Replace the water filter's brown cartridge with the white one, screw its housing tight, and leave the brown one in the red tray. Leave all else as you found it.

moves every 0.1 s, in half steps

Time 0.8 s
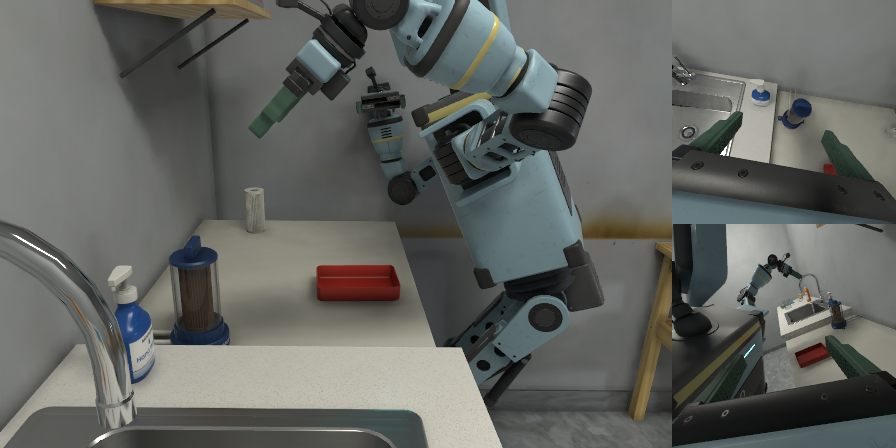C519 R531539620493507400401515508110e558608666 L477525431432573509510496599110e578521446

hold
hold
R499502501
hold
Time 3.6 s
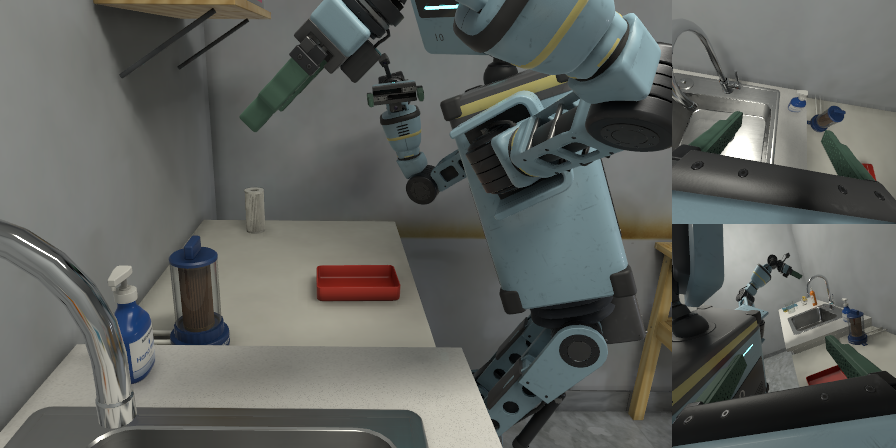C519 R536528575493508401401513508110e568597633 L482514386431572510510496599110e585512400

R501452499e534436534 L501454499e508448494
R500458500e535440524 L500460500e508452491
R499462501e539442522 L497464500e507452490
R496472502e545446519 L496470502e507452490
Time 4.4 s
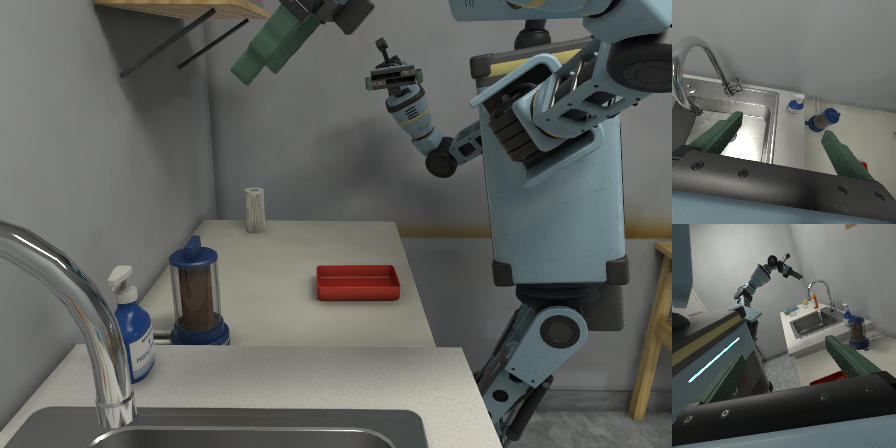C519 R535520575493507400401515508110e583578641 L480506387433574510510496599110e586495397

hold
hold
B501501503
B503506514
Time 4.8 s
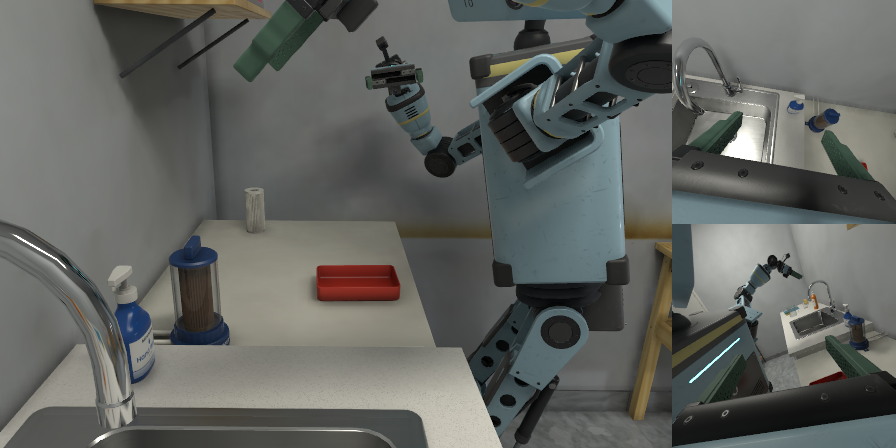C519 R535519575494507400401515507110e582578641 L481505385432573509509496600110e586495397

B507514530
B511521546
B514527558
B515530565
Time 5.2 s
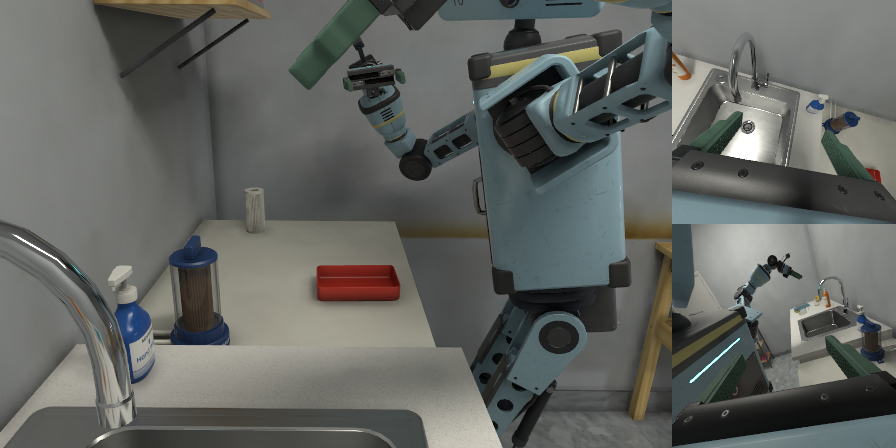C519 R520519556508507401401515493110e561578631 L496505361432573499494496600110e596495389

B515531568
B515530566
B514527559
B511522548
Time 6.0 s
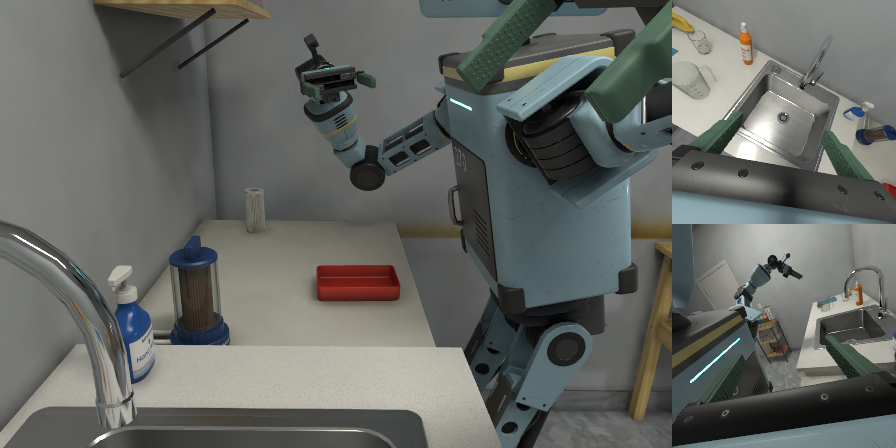C519 R505519522532507405406515470110e523578601 L526505327434573483471496596110e620496377

hold
hold
hold
hold
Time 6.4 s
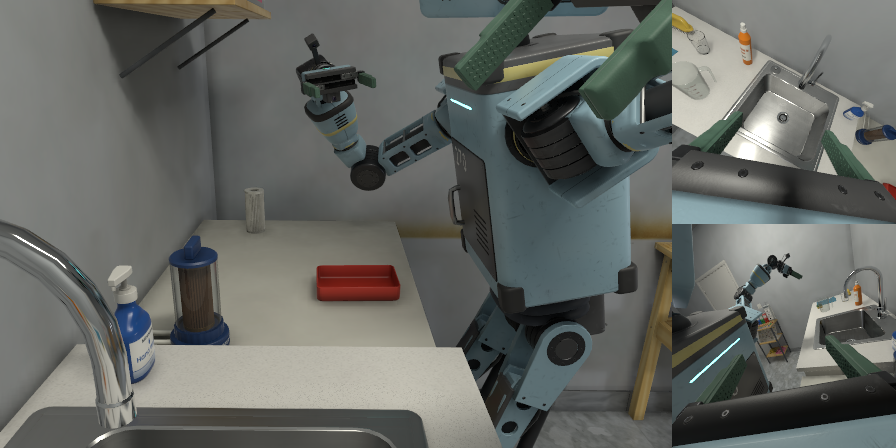C519 R505519522531507405406515470110e523578602 L526505327434573483471496596110e620495377

hold
hold
E492502
E471508
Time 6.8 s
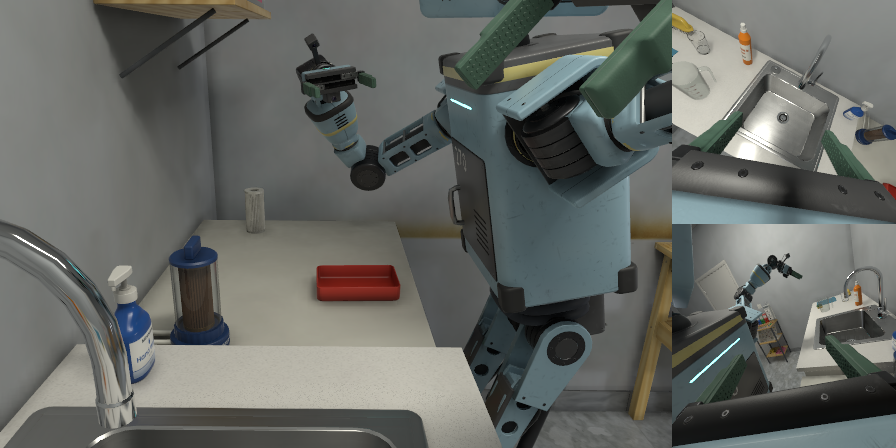C519 R505519522531507405406515470110e523578602 L526505327434573483471496596110e620495377

E441516
E408525
E379533
E359539
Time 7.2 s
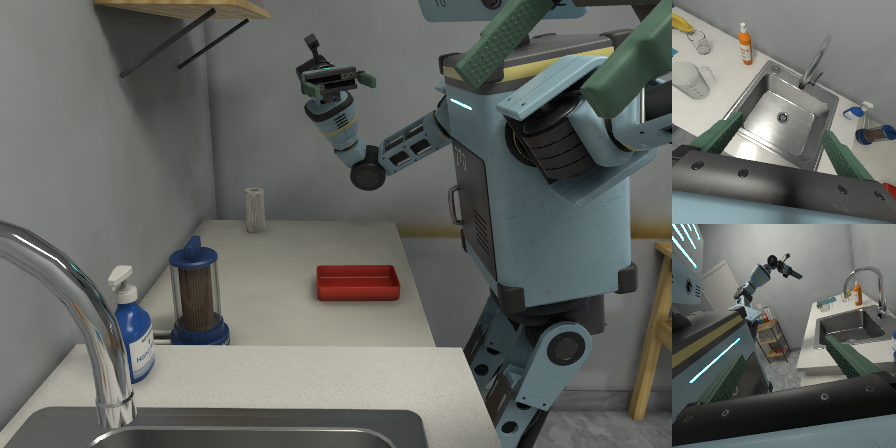C519 R505519522531507405406514470110e523578602 L526505327434573483471496596110e620495377

E349542
E350541
E362538
E384532
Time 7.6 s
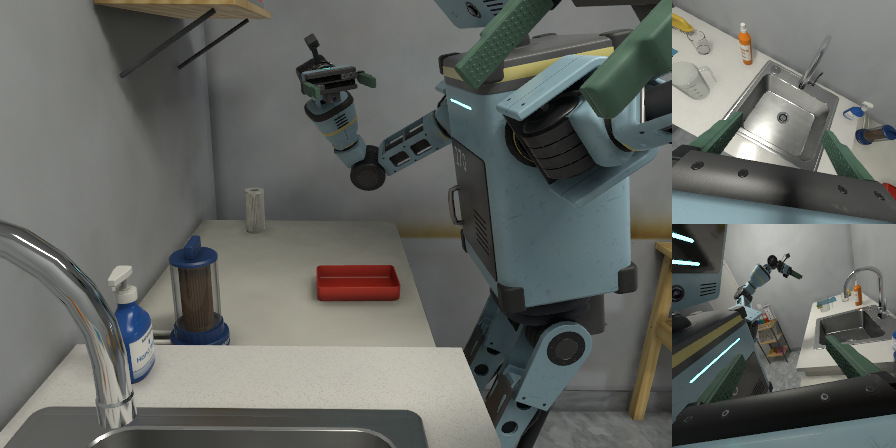C519 R505519522531507405406514470110e523578602 L526505327434573483471496596110e620495377

E414524
E448514
hold
hold
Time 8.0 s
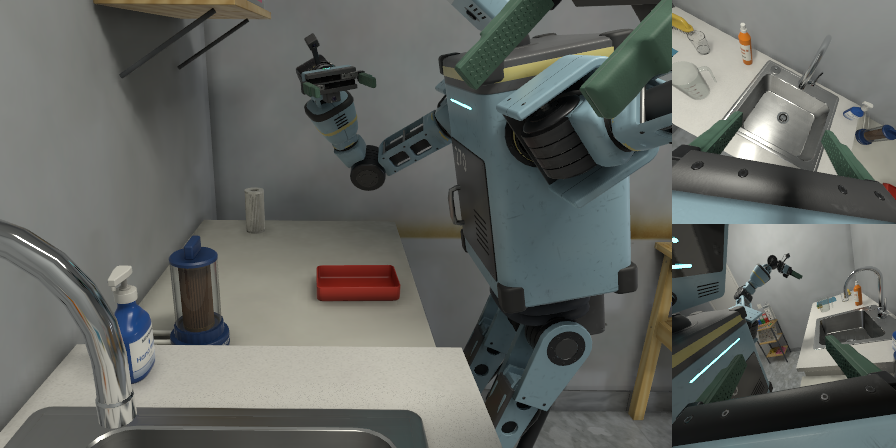C519 R505519522531507405406514470110e523578602 L526505327434573483471496596110e620495377

hold
hold
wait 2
R496504501500502500500 L490514510500506498500
R492508499502504500500 L478530524498514498500
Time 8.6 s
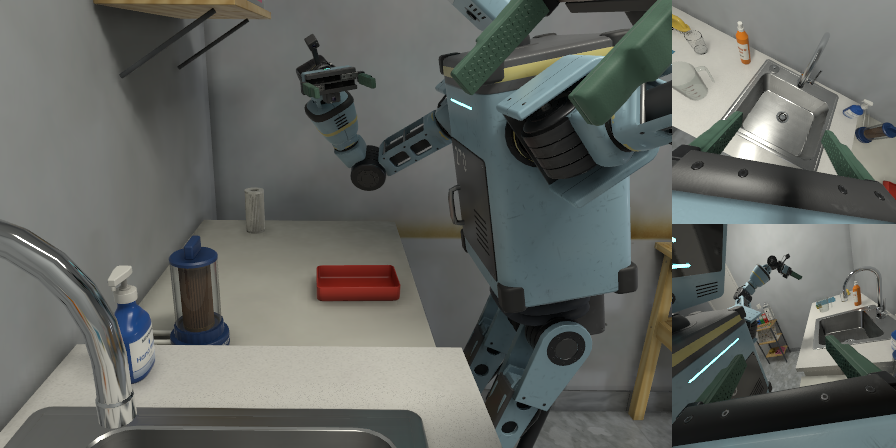C519 R504520523530507405405514471110e523578602 L525507329434574485474497597110e620496377

R488512498504508499500 L462546541495524497500
R484514499504510501500 L450556553495530497500
R478520500506512501500 L444562562495534495500
R473526498508514501500 L443562569495534495500
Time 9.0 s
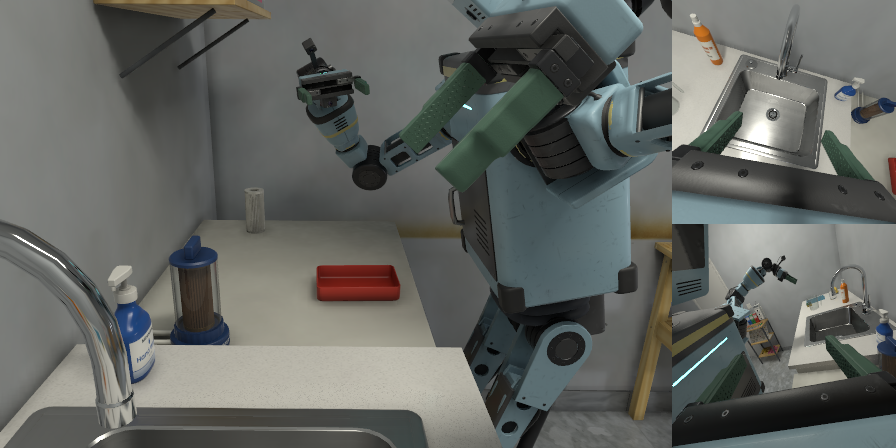C519 R500523522523512403403515479110e524578604 L514519340434575497497501600110e617501374

R471528497508516501500 L443558572493534495500
R473528494508518501500 L446556574493534495500
R471528495508518501500 L446554576493534495500
R471528495508516501500 L444552576491536495500
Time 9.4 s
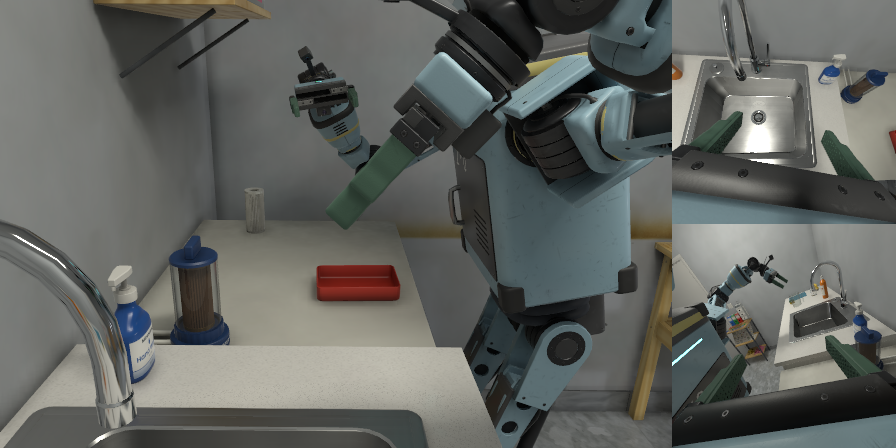C519 R494529521510518402402516492110e526578607 L502531357438578509523506597110e610505369

R470530493510516500500 L444550578491536493500
R470530493510516498500 L444546578491534493500
R470530493510516500500 L444544578491532495500
R468532493510516500500 L447544582489532496500
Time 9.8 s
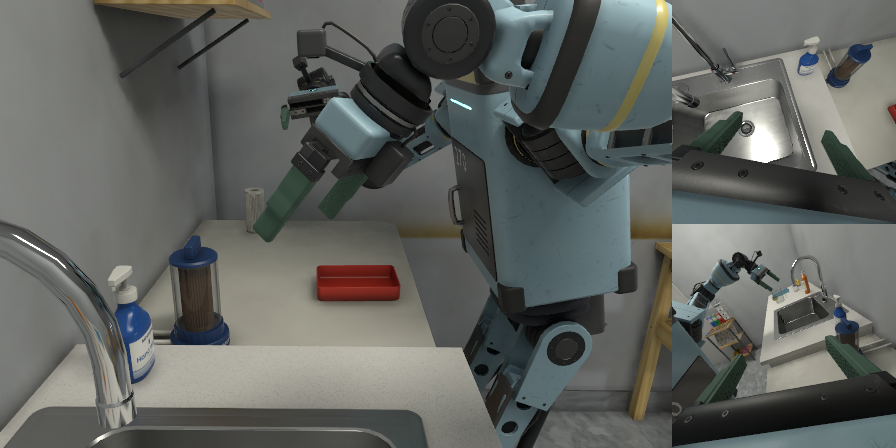C519 R487536520499525403401516505110e527578608 L490541374445582518547512588110e597511365

R470532491510516500500 L449540582489532494500
R470530489510516500500 L447538582489534494500
R470530489510516500500 L447538580489532494500e378626498
R470532489510516500500 L447538580487532492500e375612517
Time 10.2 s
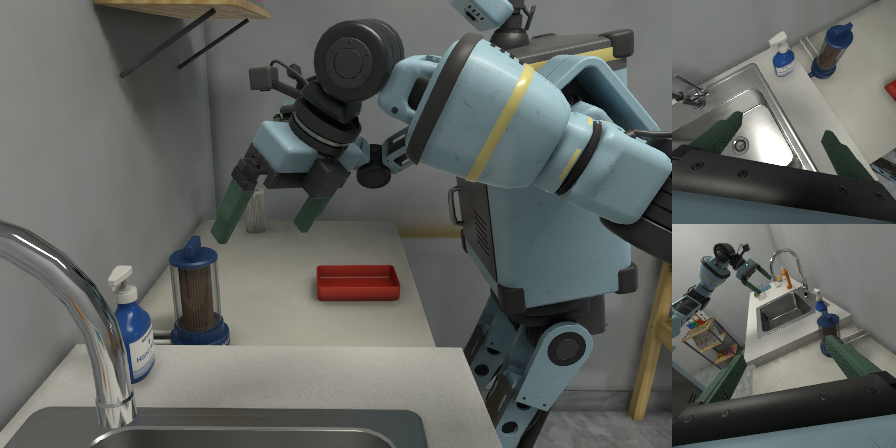C519 R481543517488533406403515518110e527578609 L478550391455586523568516572110e575531362

R469534487510516500500 L447534584485532492500e378580533
R469526487510516500500 L448526586485532494500e389554541
R471536487512514498500 L450534588487532492500
R471536485512514500500 L450532586486532490500
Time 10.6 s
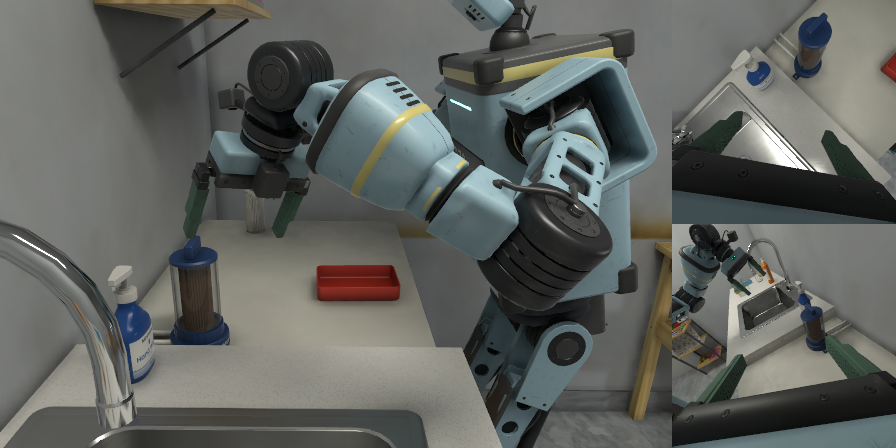C519 R474550514478540411405513530110e526578607 L467556410466591523584518551110e550545370

R471530483512514502500 L449526584485530492500
R470534481514514500500 L451528583485530492500
R472534480514514500500 L454526585484530491500
R472532478514514500500 L454522585484530491500e424482566
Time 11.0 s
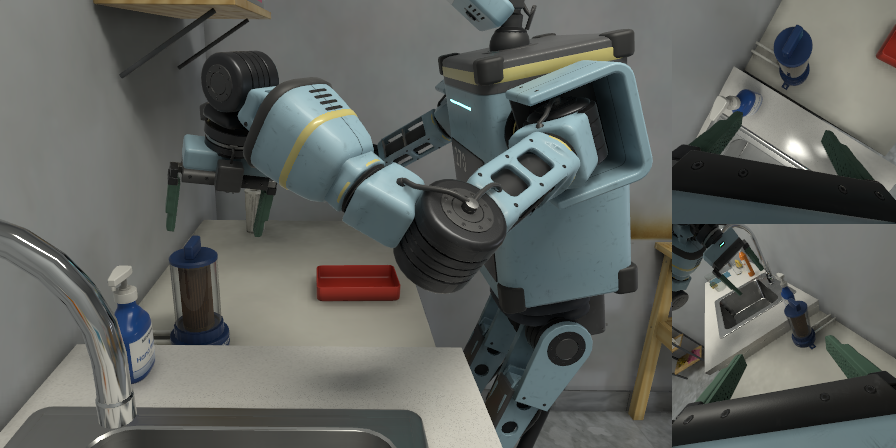C519 R468557510469549419409509541110e523577604 L456562428478596519594517528110e530547384

R472534478514512500500 L454522585484530491500e428472569
R474532476512512500500 L453520583484530489500e433464572
R476534476512512500500 L455524585484530489500e433468582
R476530476514512502500 L455520583484528489500
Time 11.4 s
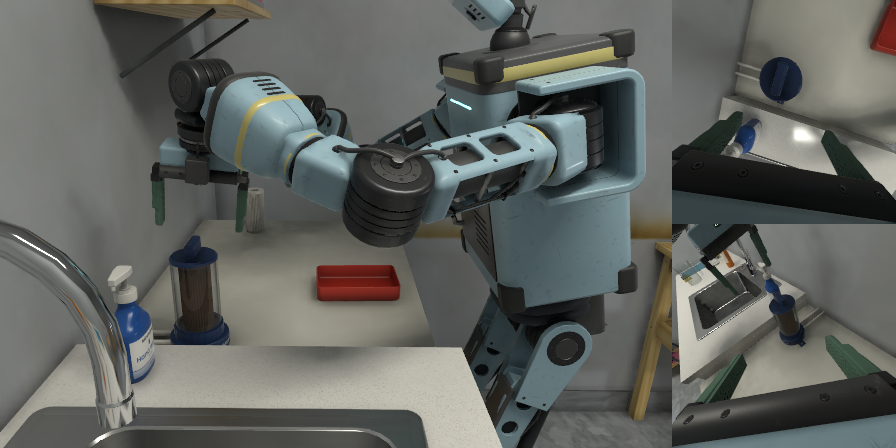C519 R462565505462557427413505549110e520576598 L446567446489599510599510504110e515541400

R480524477512510502500 L457520580484528489500
R485520480510506500500 L462520575486526488500
R489514484508504501500 L472520560488522490500
R494508489504504501500 L482516539491514493500
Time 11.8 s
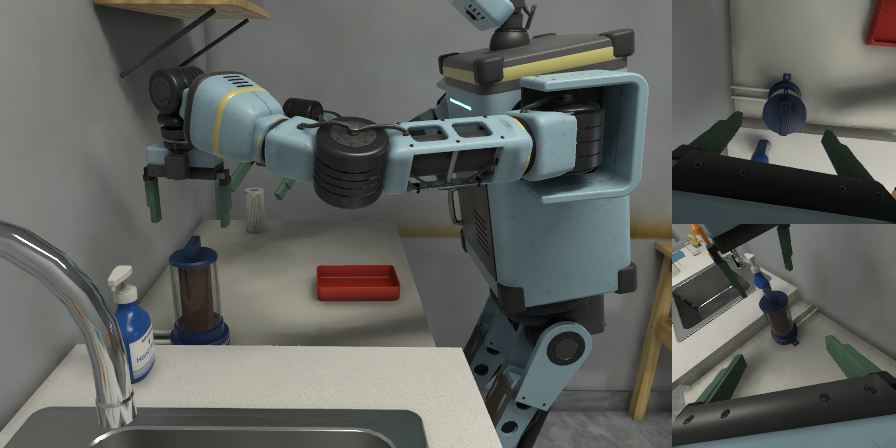C519 R459569501458561433415501553110e518575593 L439571461500600501599501486110e505536422

R497504494 L491510518495506497500
hold
R500500498502500500500
hold
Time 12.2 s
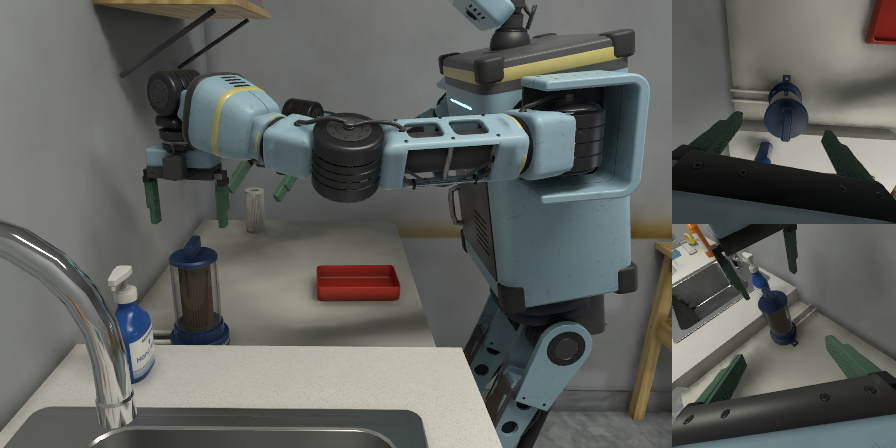C519 R459569500458562434416500554110e517575592 L438571462500600500599500485110e504535427

R500500500500500500500
L500504498
L501514494
L504530489
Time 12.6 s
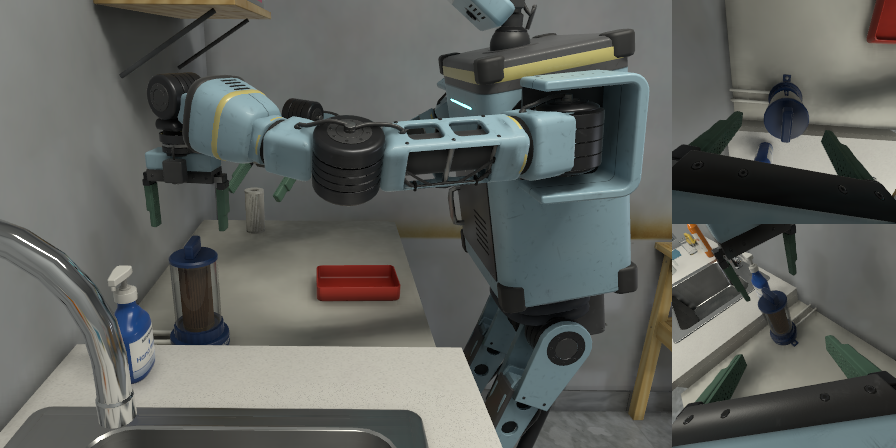C519 R459569500458562434416500554110e517575592 L438573461500600500599500485110e504535426

L505548483
L505560483500502500493
L504562487
L503558495500500500495
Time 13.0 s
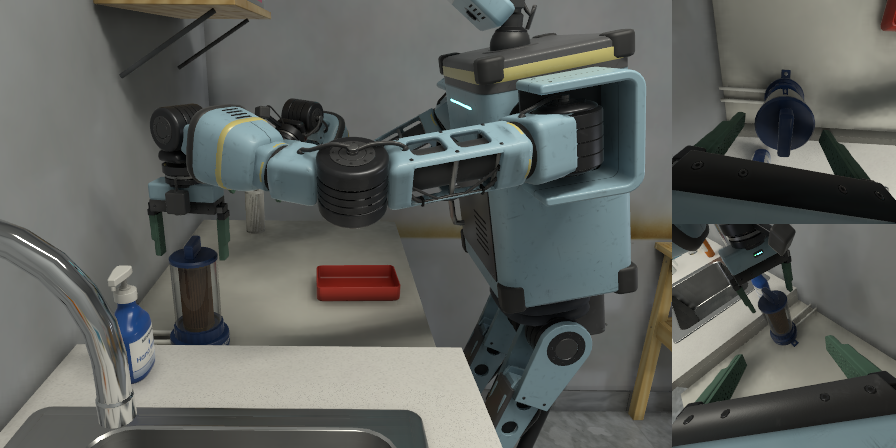C519 R459569500458562434416500554110e517575592 L439586458500600500599500484100e506542422

L502550498
L500538498
L500520498
hold
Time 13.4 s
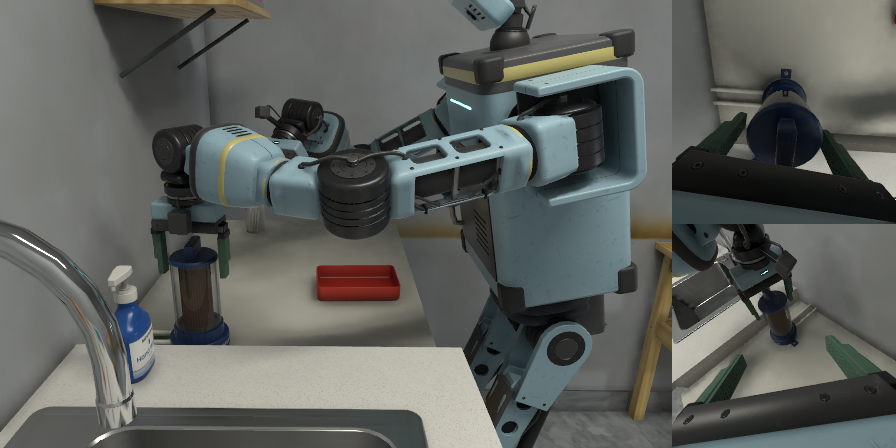C519 R459569500458562434416500554110e517575592 L439593458500600500599500484100e506546421

hold
L500500500500500500460
L500500500500500500460
L500500500500500500460
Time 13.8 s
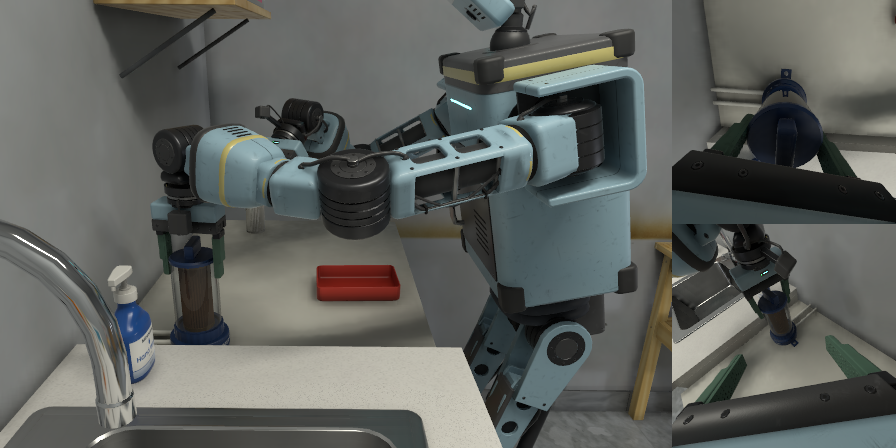C519 R459569500458562434416500554110e517575592 L439593458500600500599500484081e506546421

L500500500500500500460
L500500500500500500490
L500500500500500500490
L500500500500500500490
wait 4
L500500500500478500500
L500500500500452500500
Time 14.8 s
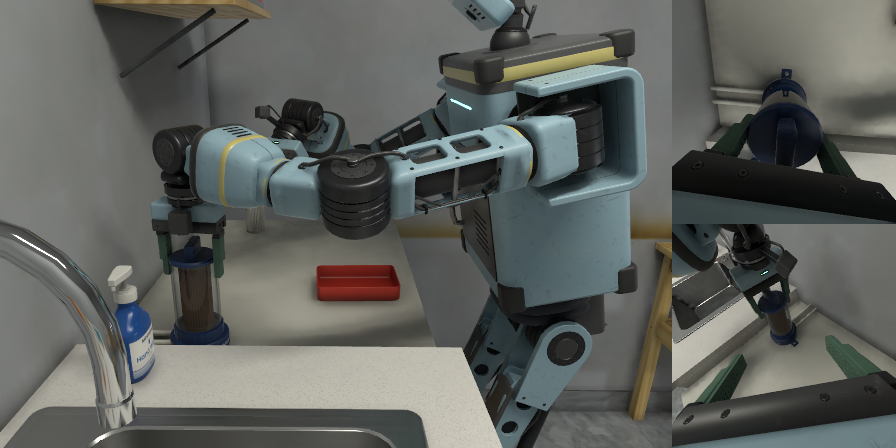C519 R459569500458562434416500554110e517575592 L439593458500600500599500490080e507546421

L500500500500424500500
L500500500500402500500
R500500500 L498500500502394498500
L498500500502394498500e501514508
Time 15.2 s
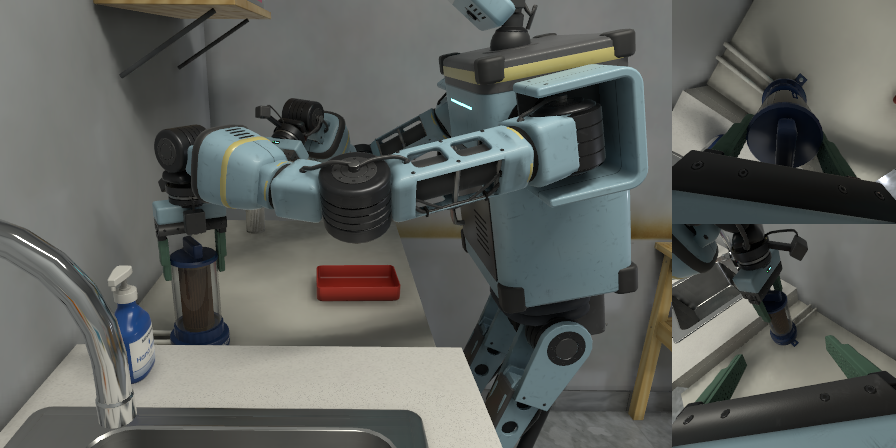C519 R459569500458562434416500554110e517575592 L440593458500600500585500553080e507547421

L496500501502392498500
L496500499502392498500
L496500499502394498500
L493500497502392498500
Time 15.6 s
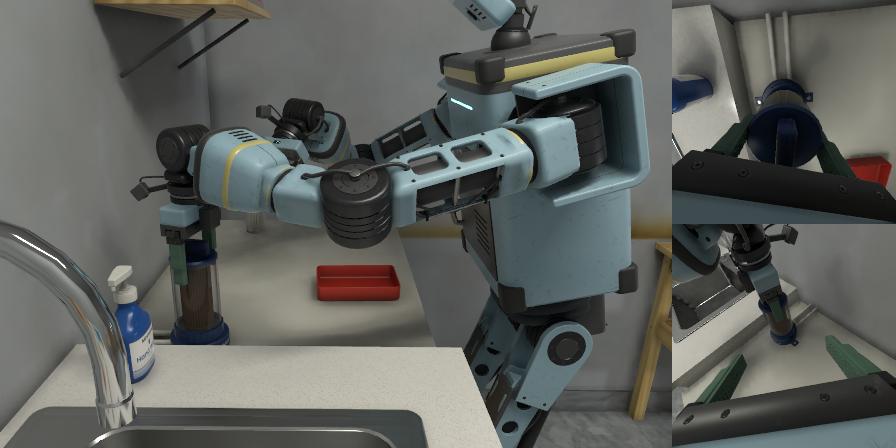C519 R459569501457562434416500554110e517575592 L440593458500600499522501598080e507550423

L493500495502392500500
L493500495502392500500
L493500493502392500500
L493500493502392500500e503514508
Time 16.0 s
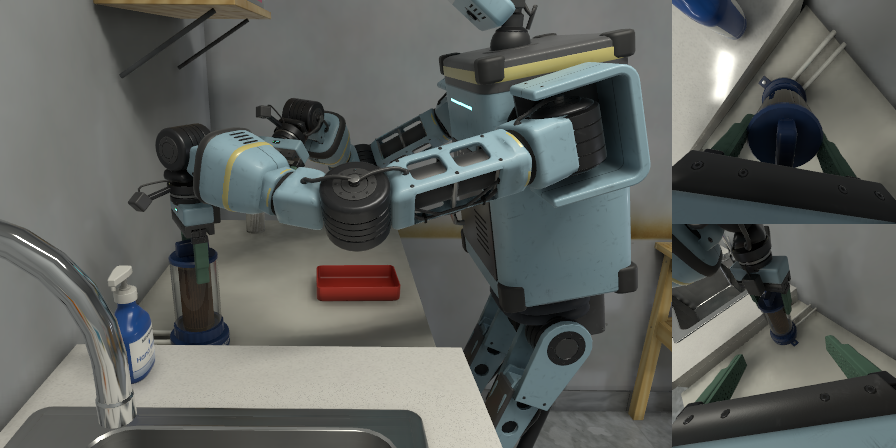C519 R459569501457562434416500554110e517575592 L440592459500600499445501584080e507552424

L494500491502392500500e503516508
L494500489502392500500e503514506
L496500489500392500500e503512506
L496500489500392500500
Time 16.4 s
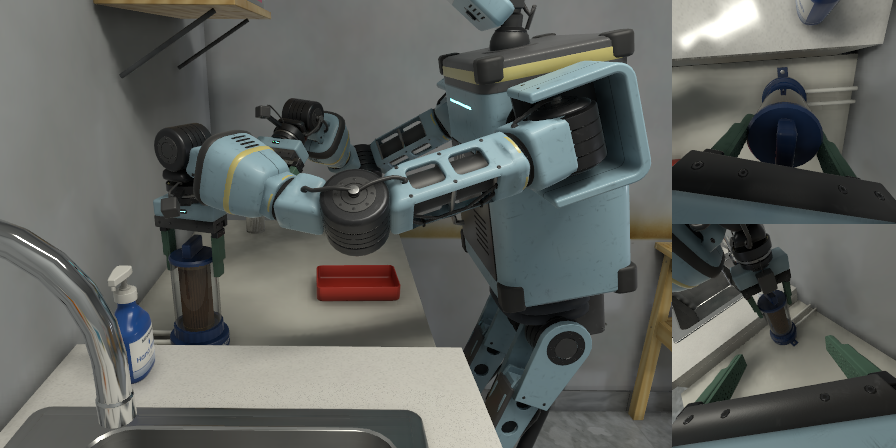C519 R459569501458562434416500554110e517575592 L439592460500600500402500520080e507555427

L498500488500392500500
L500500486500396498500
L500500486500414498500
L502500488500438498500
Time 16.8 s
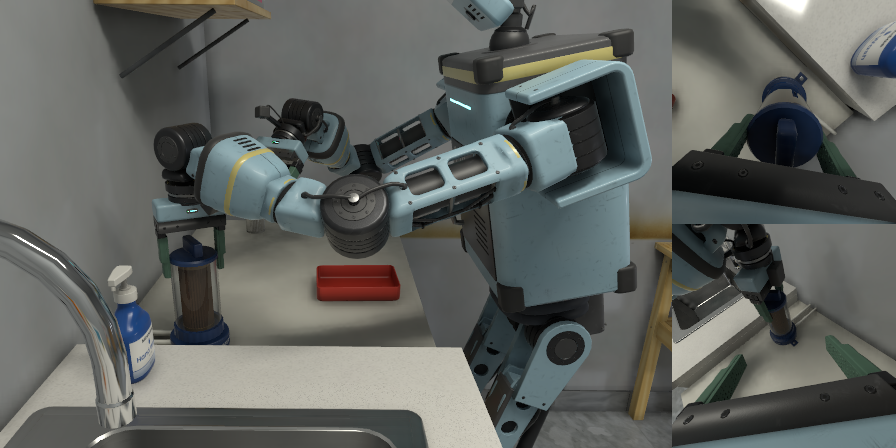C519 R459569501458562434416500554110e517575592 L439592460499600500414499449080e508557429

L502500488500466498500
hold
hold
L503500491500498498520
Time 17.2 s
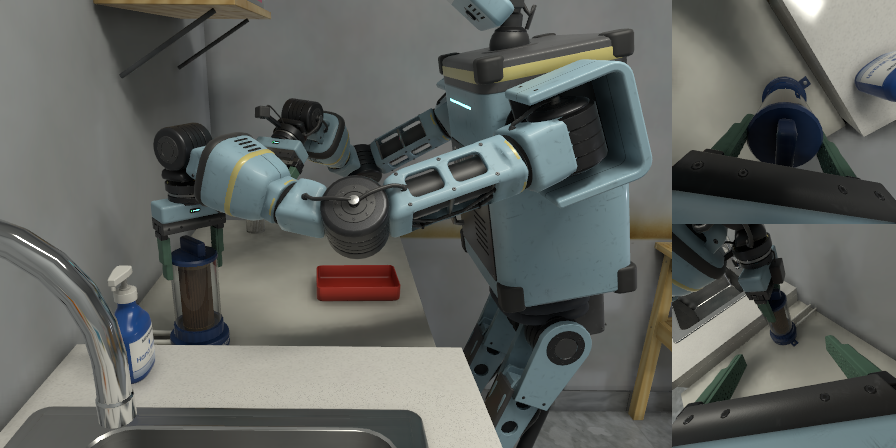C519 R459569501458562434416500554110e517575592 L439592459499600500422499437080e508557429

L503500493500502498500
L502500498502522500500
L499500504502548500500
L499500504500576500500
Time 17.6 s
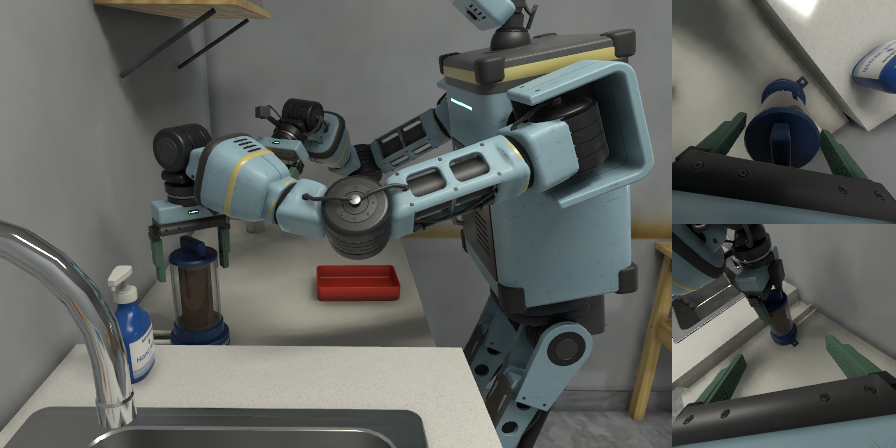C519 R459569500458562434416500554110e517575592 L439592459500600500413500450100e508557429

L500498502500596502500
L500500500500606502500e497480482
L500500498500608500500
L500498500500608500500
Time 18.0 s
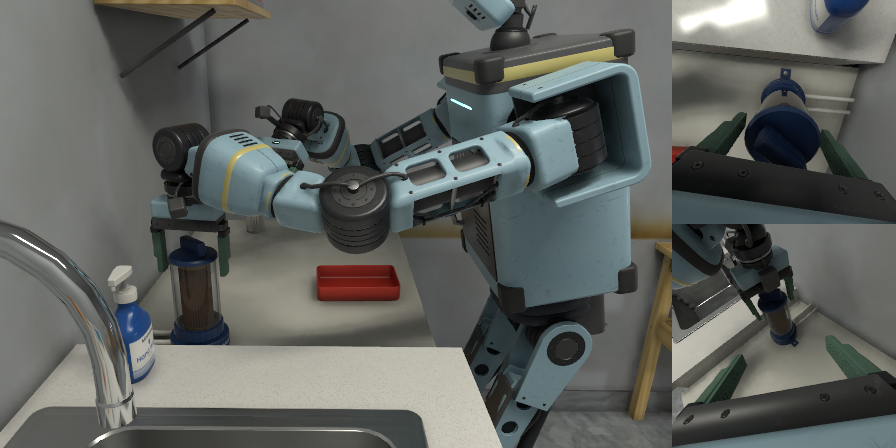C519 R459569500458562434416500554110e517575592 L439592459500600500403500524100e507553426

L500500502500608502500
L500500500500608502500
L500500500500608502500
L500498500500608502500
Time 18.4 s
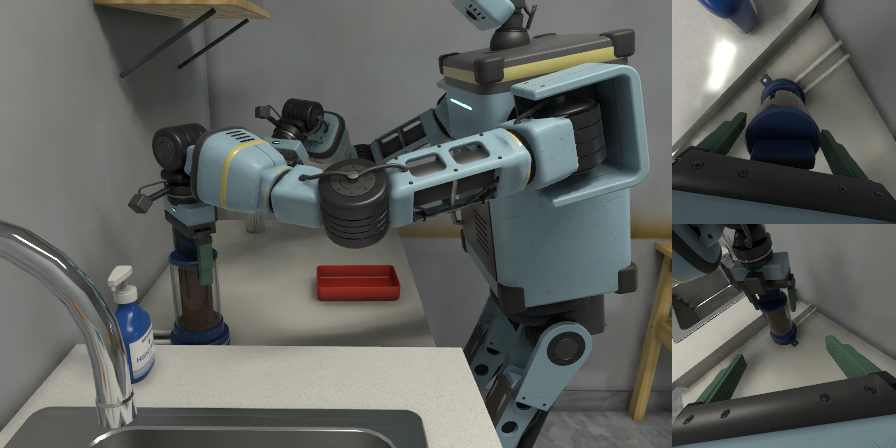C519 R459569500458562434416500554110e517575592 L439592459500600500450500587100e507550424

L500500500500608502500
L500500500500608502500
L500500500500606502500
L500498500500608502500
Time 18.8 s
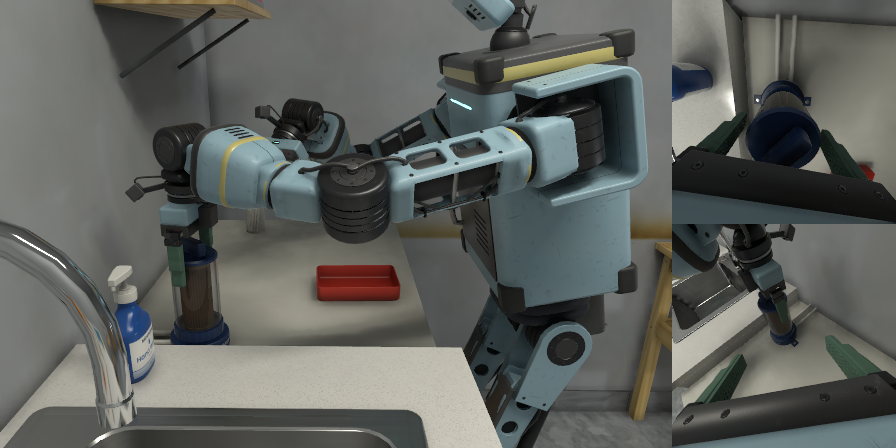C519 R459569500458562434416500554110e517575592 L439592459500600500528500596100e507548423

L500500500498608500500
L500500500498608500500
L500500502500608502500e500498500
L500500500502608502500
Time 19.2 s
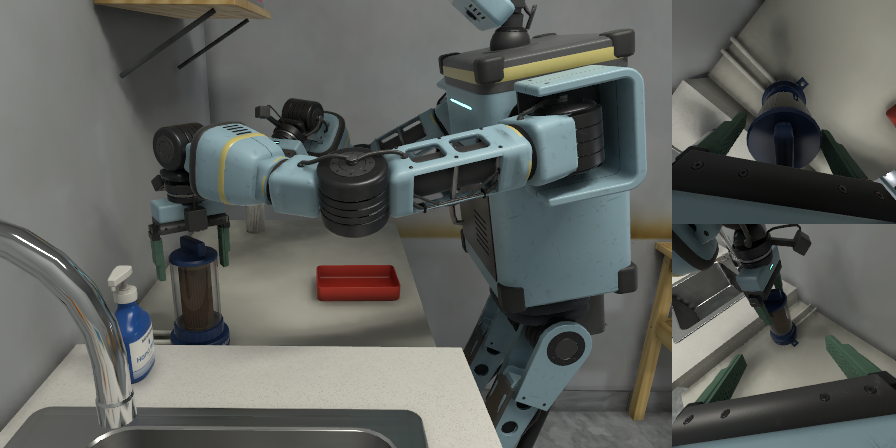C519 R459569500458562434416500554110e517575592 L439592459500600500589500546100e506546422

L500500500500608500500
L500500500498606500500
L500500502500604502500
L500500500500586502500
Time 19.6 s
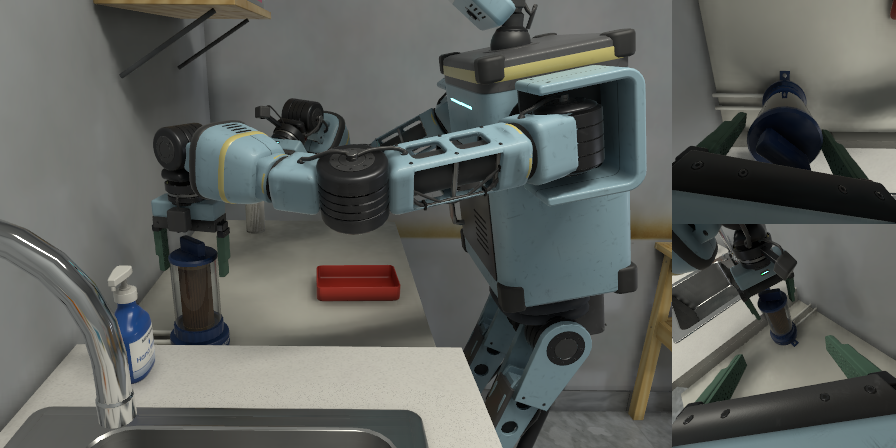C519 R459569500458562434416500554110e517575592 L439592459500600500595500469100e506544422

L500500498500562500460
L500500498500532500460
L500500500500510500460
L500500502500502500460
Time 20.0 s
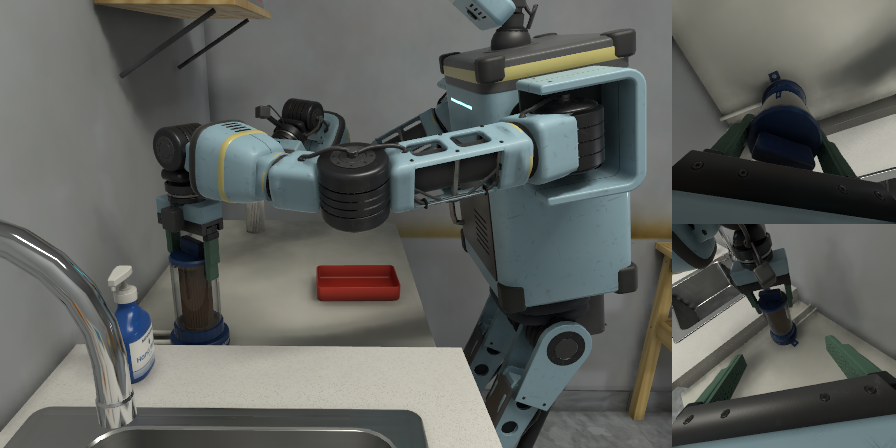C519 R459569500458562434416500554110e517575592 L439592458500600500582500443081e506543421

L500500502500496500490
L500500502500476500490
L500498502500452500490
L500498502502424500500
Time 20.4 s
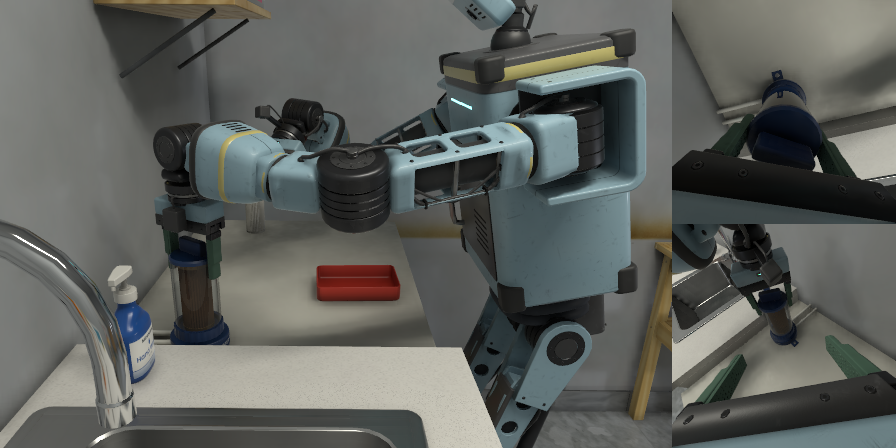C519 R459569500458562434416500554110e517575592 L439592458500600500591500458080e506544421

L500498502502402500500
L500498502500390500500
L500498502500390498500e499514506
L500498502502390498500
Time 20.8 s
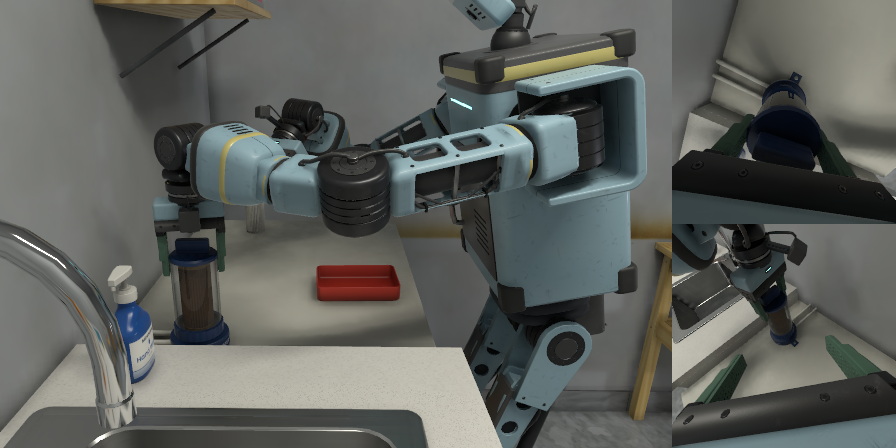C519 R459569500458562434416500554110e517575592 L439592458500600500594500533080e506546422

L500498502502390498500
L500498502502390498500
L500498502502388498500
L500498502502388498500
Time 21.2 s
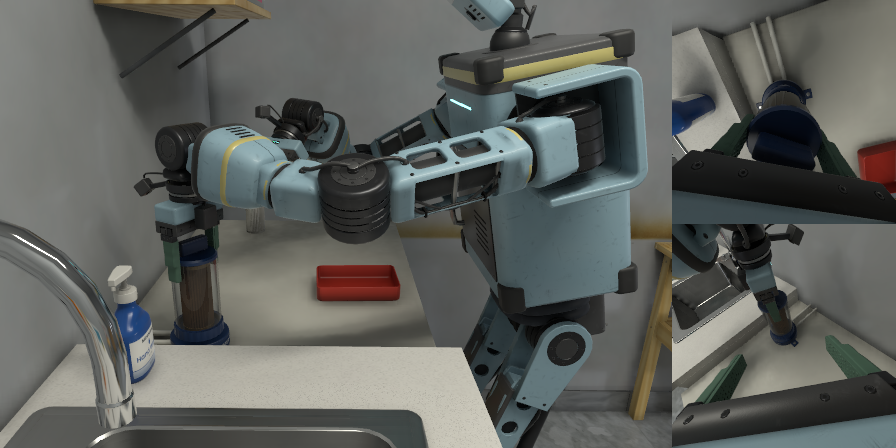C519 R459569500458562434416500554110e517575592 L439592459499600499539501592080e507548422

L500498502504390497500
L498498502504390497500
L498498500504390497500
L498498500504388497500
